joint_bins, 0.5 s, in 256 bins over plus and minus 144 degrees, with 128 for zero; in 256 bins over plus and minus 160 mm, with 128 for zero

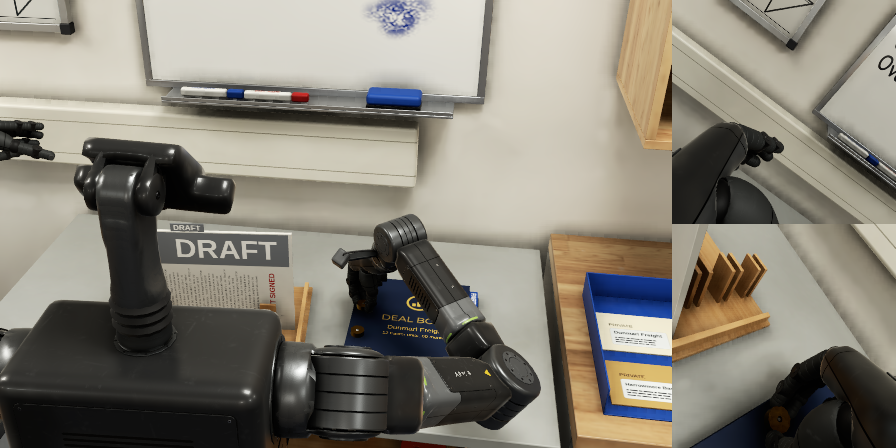R joints 51 41 -39 95 56 -74 7, 551 -217 928, -1 0 -100, 88 47 -1, 17, tips 13 31 123, 23 64 125, 6 63 124, -9 40 60, -21 39 54. L joints 45 46 11 107 65 -77 74, 527 340 1252, 50 -81 -30, -85 -52 -1, 96, tips 15 12 123, 21 -106 124, 4 -106 125, -13 -107 122, -28 -104 102. Torso joints 303. Base. Camera -687 -277 1823, 86 8 -50, 9 -100 -1

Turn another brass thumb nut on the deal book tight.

128 125 127 132 112 119 153 49 126 120 129 129 132 129 128 131 129 128 128 128 127 128 128 128 128 128 128 128 128 128 255 128 128 128 128 128 128 128 128 128 128 128 128 128 128 128 128 128 128 128
